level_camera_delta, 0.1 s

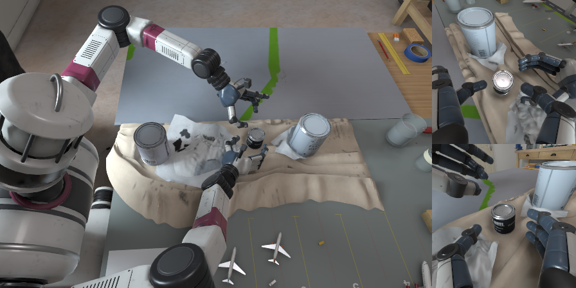R 144 777 484, 49 30 82, 86 0 -51, 81, tips 0 -50 145, 23 48 147, 0 48 147, -23 48 147. L 145 713 556, 66 63 -40, -52 0 -86, 57, tips 0 38 135, 23 -98 133, 0 -37 137, -23 -98 133. Camera 841, 3 85 53, 100 -4 0

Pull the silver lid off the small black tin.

R516517522501500500495t500501500i500497500m500497500r500497500 L510510494500500500501t500500500i500496496m500500499r500496496
